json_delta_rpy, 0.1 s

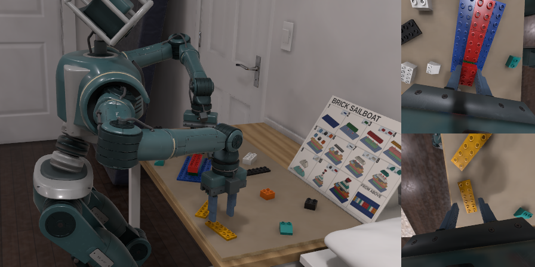R 298 -414 63, 0 1 -100, 95 33 0, 46. L 356 19 80, 0 1 -100, -91 40 0, 31. Base. Camera -65 -1416 650, 27 91 -33, 96 -27 5

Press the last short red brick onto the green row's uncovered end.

{"left": {"position": {"x": 0.3, "y": -0.7, "z": -7.4}, "grip": 0.19}}
